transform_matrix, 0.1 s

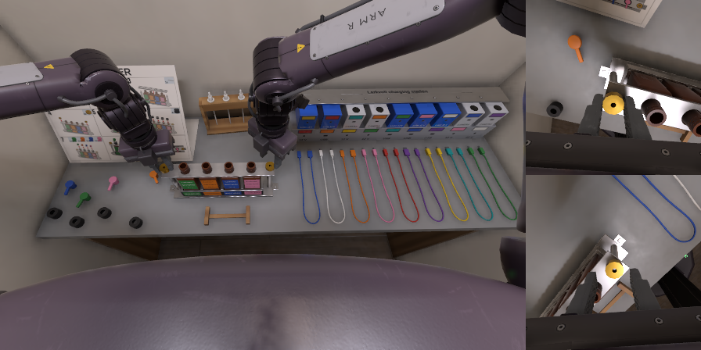R 451 -25 168, 0 0 -100, -71 -70 0, 40. L 447 267 138, 0 0 -100, 19 -98 0, 25. Base. Camera 121 0 678, 48 -1 -88, -1 -100 0
right matrix: 0.704 -0.710 0.003 0.451 -0.710 -0.704 -0.003 -0.025 0.004 0.000 -1.000 0.168; gripper: 0.040
left matrix: 0.982 0.190 -0.004 0.447 0.190 -0.982 -0.001 0.267 -0.004 0.001 -1.000 0.138; gripper: 0.025
base: 0.000 0.000 0.000

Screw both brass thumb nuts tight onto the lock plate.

right matrix: 0.752 -0.659 0.002 0.450 -0.659 -0.752 -0.004 -0.024 0.004 0.002 -1.000 0.164
left matrix: 0.981 0.191 -0.002 0.448 0.191 -0.981 0.001 0.268 -0.001 -0.001 -1.000 0.137; gripper: 0.018
